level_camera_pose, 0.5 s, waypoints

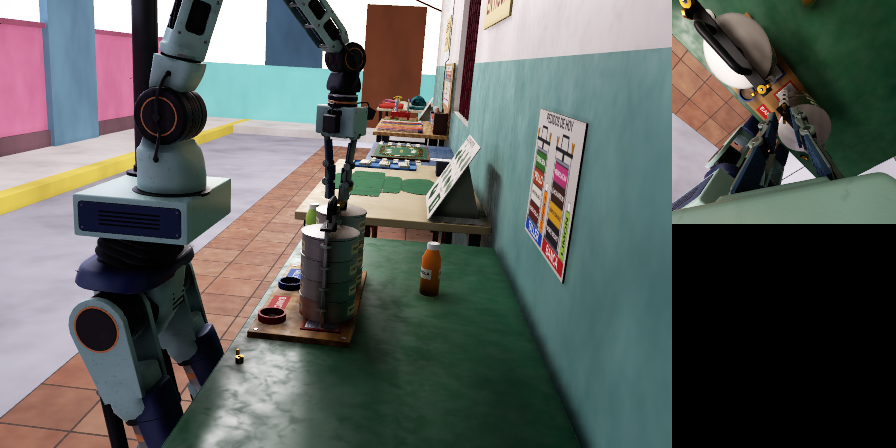R 17 269 1347, -1 100 0, 85 1 -53, 24. Base. Camera 548, 1 25 97, 100 -5 0
R504567587499600500585501447024 B500500500

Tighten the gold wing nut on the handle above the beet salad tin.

R504567587499600500580500560024
